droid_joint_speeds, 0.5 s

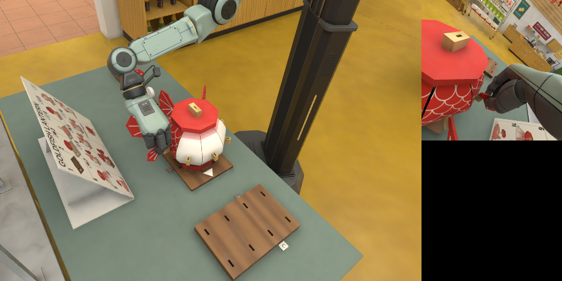R joints -31 41 41 41 -83 -96, 533 437 913, -1 6 -100, -52 85 6, 1, tips 19 46 149, 31 66 150, 8 66 150, -14 52 67. Torso joints 787. Base. Camera 488 1043 1584, -13 -67 -73, -99 12 6

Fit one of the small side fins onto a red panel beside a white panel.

[0.00, 0.00, -0.01, 0.00, 0.01, -0.01, 0.92, 0.000, -0.014, 0.001, 0.000, 0.012, 0.001, -0.001, 0.013, 0.002, 0.000, -0.002, 0.003, 0.000, 0.000, 0.000, 0.000]
